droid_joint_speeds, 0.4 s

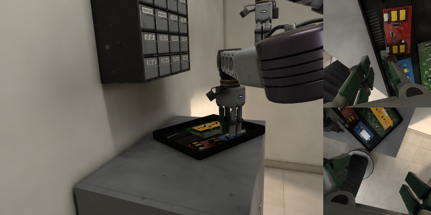R joints 127 60 -104 117 -66 98 -124, 452 -229 343, 0 0 -100, 0 -100 0, 112. L joints 76 22 -86 93 -103 90 -49, 537 -2 73, 0 -1 -100, 87 -50 0, 26. Torso joints 416. Camera 397 781 340, 44 -87 -22, -90 -44 -7

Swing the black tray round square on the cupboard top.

[0.00, 0.00, 0.00, 0.00, 0.00, 0.00, 0.00, 0.00, -0.08, -0.02, -0.08, -0.06, -0.09, -0.10, -0.03, 0.77, 0.000]
